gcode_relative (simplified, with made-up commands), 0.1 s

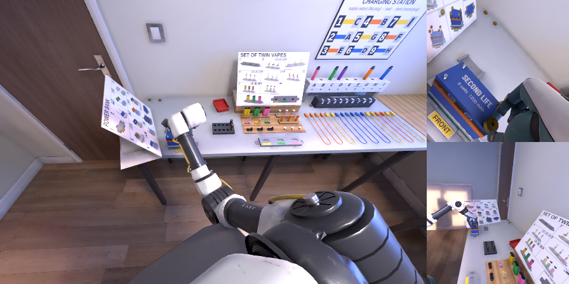R 579 -236 103, 1 -1 -100, 97 -25 2, 6, tips 11 31 124, 16 59 126, 7 45 70, -10 41 63, -21 40 56. Base. Head -32 47. Camera 77 -46 646, 55 -36 -75, -53 -85 2

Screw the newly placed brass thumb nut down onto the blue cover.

G91 G1 X0.0 Y0.0 Z0.0 A0.0 B0.0 C0.0 S5.5
M100 (thumb) -1.4 -10.1 2.5
M100 (index) -1.1 9.7 2.4
